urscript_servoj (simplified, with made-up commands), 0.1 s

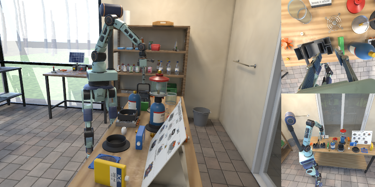R joints -26 25 20 109 -10 44 -18, 375 325 241, 3 6 -100, 93 -36 1, 56. Torso joints 444. Base. Camera 1916 -292 573, -90 35 -26, 35 94 3
servoj([-0.4607, 0.4359, 0.3451, 1.9057, -0.1779, 0.7650, -0.3107])
rq_move(151)
set_torso([0.444])
set_base([0.000, 0.000, 0.0000])

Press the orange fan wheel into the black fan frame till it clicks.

servoj([-0.5605, 0.4316, 0.3625, 1.9116, -0.1860, 0.7757, -0.2060])
